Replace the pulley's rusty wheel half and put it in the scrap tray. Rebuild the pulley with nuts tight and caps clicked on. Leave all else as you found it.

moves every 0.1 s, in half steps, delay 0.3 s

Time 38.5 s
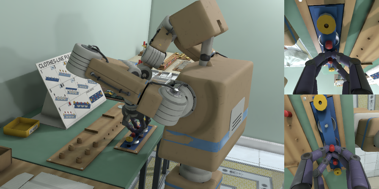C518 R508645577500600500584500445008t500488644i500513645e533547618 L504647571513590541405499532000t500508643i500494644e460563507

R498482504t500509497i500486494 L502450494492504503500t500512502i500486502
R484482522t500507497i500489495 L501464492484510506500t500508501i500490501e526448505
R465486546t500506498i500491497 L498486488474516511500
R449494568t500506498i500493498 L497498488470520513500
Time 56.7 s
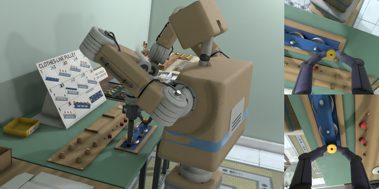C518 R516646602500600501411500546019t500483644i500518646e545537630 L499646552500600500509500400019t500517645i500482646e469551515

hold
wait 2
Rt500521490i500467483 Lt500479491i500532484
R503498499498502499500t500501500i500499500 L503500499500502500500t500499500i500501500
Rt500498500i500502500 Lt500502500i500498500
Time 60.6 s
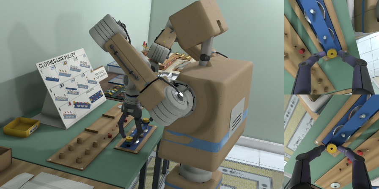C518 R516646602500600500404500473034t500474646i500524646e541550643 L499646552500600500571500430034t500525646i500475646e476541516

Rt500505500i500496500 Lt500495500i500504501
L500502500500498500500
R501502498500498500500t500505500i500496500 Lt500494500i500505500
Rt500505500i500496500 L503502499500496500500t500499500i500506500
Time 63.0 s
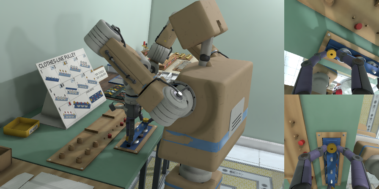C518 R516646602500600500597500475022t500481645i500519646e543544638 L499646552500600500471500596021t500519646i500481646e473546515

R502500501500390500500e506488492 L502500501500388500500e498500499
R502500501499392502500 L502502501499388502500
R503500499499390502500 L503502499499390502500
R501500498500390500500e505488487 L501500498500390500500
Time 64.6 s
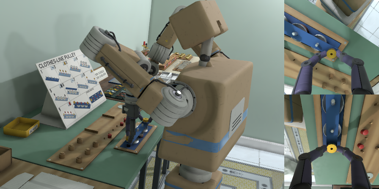C518 R516646602500600500405500532022t500481645i500519646e545536630 L499646552500600500524500403020t500519646i500482646e469551515

Rt500510496i500484494 Lt500489496i500517494
Rt500504499i500495499 L500500500502502501500t500496498i500506498
R501500498500502500500t500499500i500501500 Lt500501500i500499500
Rt500497500i500503500 L501502498500504500500t500503500i500497500
R502502501500510500500t500496500i500503500 L503502499500512500500t500504500i500495500
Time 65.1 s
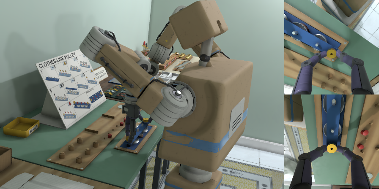C518 R516646602500600500405500532022t500481645i500519646e545536630 L499646552500600500525499403021t500519646i500482646e469551515

R502502501500548500500e501500503 L503502499500548500500t500505500i500494500
R503500499500588500500i500502500 L503500499500588500500i500496500
R503500499500606500500t500499500i500502500 L503500499499608502500
R503500499500612500500t500499500 L501500498499612502500
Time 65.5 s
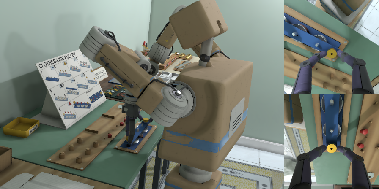C518 R516646602500600500408500540029t500477646i500522646e545536630 L499646552500600500516500401029t500523646i500478646e469551515

R501500498502610501500t500499500e499504508 L501500498500610500500e506488496
R501502498502610501500 L503502499500612500500
R503502499500608500500 L503502499500612500500
R502502501500612500500e500506511 L503502499500614500500
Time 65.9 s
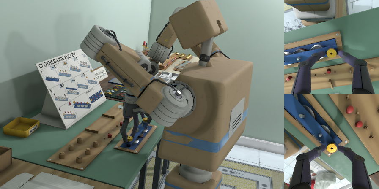C518 R516645602500600500463500593032t500475646i500524646e545538632 L499645552500600500442500419035t500526646i500475646e469550515

R500502500500612500500 L501502498500612500500
R501500498502612501500 L501502498499614502500e509488499
R503500499502612501500 L502502501499612502500
R503502499500610500500e499506508 L503500499500610500500
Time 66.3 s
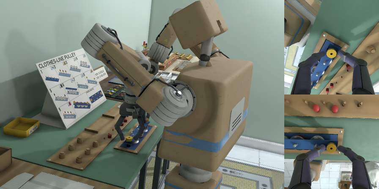C518 R516645603500600500542500591033t500475646i500525647e544540634 L499645552500600500401500488035t500526646i500475646e470549515

R501502498500612500500 L501500498500612500500
R501502498500612500500 L501502498500614500500e505490498
R503502499500612500500 L503502499500614500500
R502502501500610500500 L502502501500612500500
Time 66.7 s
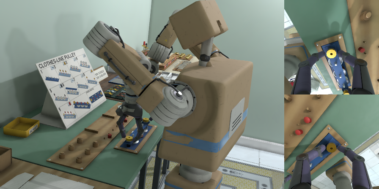C518 R516645602500600500595500530033t500475646i500525647e544541636 L499645552500600500424500565035t500526646i500475646e472547515

R501502498502610501500e500506504 L503502499500610500500e507490499
R503502499500614500500 L503502499500614500500
R503502499500610500500 L501500498500610500500
R500502500500608500500e498506506 L500500500500610500500
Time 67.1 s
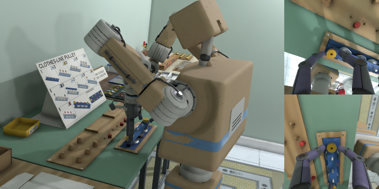C518 R516645602500600500587500450033t500475646i500525647e543544639 L499645552500600500498500600035t500526646i500475646e472546515

R501502498500610500500 L501502498500612500500
R503502499500612500500 L503502499500612500500e509490499
R503502499500610500500 L503502499500610500500
R503502499500612500500e498506504 L503502499500612500500
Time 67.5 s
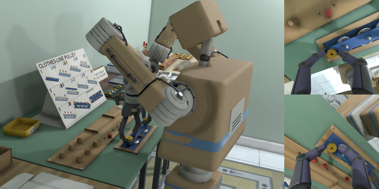C518 R516645602500600500522500403033t500475646i500525647e543546640 L499645552500600500573500569035t500526646i500475646e474544515

R501502498500612500500 L501502498500614500500
R501502498500610500500 L501502498500612500500
R500502500500608500500 L501504498500610500500e507492499
R503504499500602500500 L503504499500604500500
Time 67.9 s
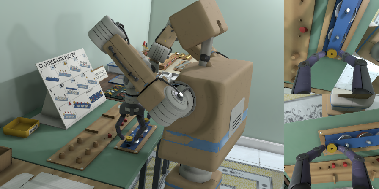C518 R516645602500600500443500418033t500475646i500525647e542548641 L499645552500600500600500493035t500526646i500475646e475542515

R503502499500566500500 L503502499500566500500
L503502499500524500500
R503502499500504500500
hold
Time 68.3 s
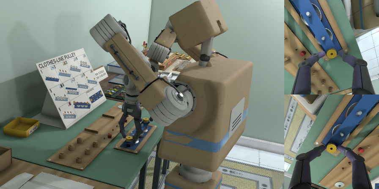C518 R516646602500600500402500479033t500475646i500525647e541551643 L499646552500600500566500425035t500526646i500475646e477541516

hold
R501502498500498500500t500505500i500495500 L500502500500498500500t500494499i500505500
hold
R502502501500496500500i500495500 L501502498500496500500t500494500i500505500
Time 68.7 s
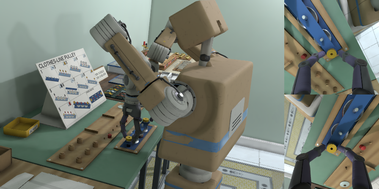C518 R516646602500600500401500484033t500475646i500525647e541551643 L499646552500600500563500422035t500526646i500475646e477541516

Rt500505500i500495500 Lt500501500i500505500
Rt500499500i500498500 Lt500501500i500505500
R501500498502490501500t500505498i500492497 L503502499500490500500t500494498i500507498
R501500498500452500500t500511496i500484494e503488493 L503502499500452500500t500489497i500512495
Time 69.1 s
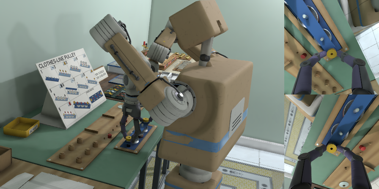C518 R516646603500600500402500482024t500479646i500520647e541551643 L499646552500600500564500424026t500521646i500479647e476541516

R503502499500412500500t500516494i500478491 L503500499500412500500t500488496i500516493
R503500499500394500500 L503500499502392501500e497502497
R501500498500390500500i500478491 L503500499502390501500t500487496i500518493
R501500498500388500500e505486493 L502500501500386500500t500486495i500520492
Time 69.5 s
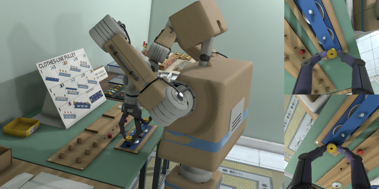C518 R516646603500600500409500459021t500481646i500518646e541550643 L499646552500600499581500441023t500521646i500481646e476542516

R503500499500388500500 L502500501500386500500t500485494i500521491
R503500499500388500500 L502500501500388500500
R503502499500388500500e506486492 L500500500502386501500e497502497
R503500499500388500500 L500500500501388503500
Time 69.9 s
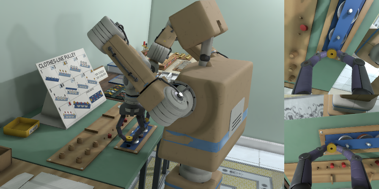C518 R516646602500600500467500406020t500481646i500518646e542548641 L499646552500600500598500519022t500520646i500481646e475543515

R503500499500390500500 L500500500499390502500
R502502501500390500500e505488493 L500500500500388500500
R502500501500390500500 L500500500500388500500
R503500499500390500500 L501500498500388500500e497500497
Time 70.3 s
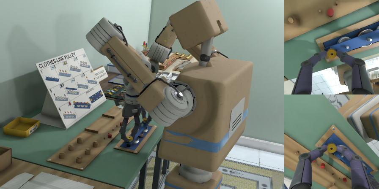C518 R516646602500600500548500412020t500481646i500518646e542546639 L499646552500600500552500585022t500520646i500481646e474544515

R500502500500388500500 L500500500500386500500
R500500500500386500500e507486490 L500500500502386501500
R502500501500388500500 L501500498500386500500
R503500499499388502500 L501500498500386500500
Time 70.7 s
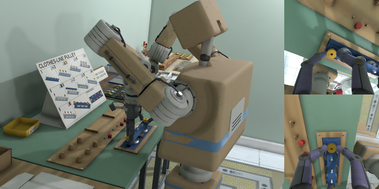C518 R516646602500600500597500474020t500481646i500518646e543544638 L499646552500600500472500596022t500519645i500481646e472546515

R503500499499388502500 L501500498499388502500e498500499
R503500499500390500500 L501500498499390502500
R501500498500388500500e504486485 L501500498500386500500
R501502498500388500500 L501500498500388500500
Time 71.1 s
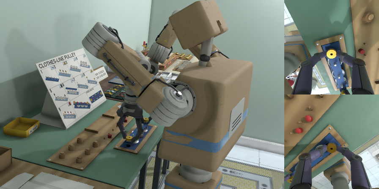C518 R516646602500600500585500553020t500481646i500518646e544542636 L499646552501600500410500544022t500519645i500481646e471548515

R503500499500390500500 L501500498500390500500e499500497
R501500498500390500500 L501500498500388500500
R501502498500390500500 L501500498500388500500
R501500498499390502500e507488490 L501500498500390500500
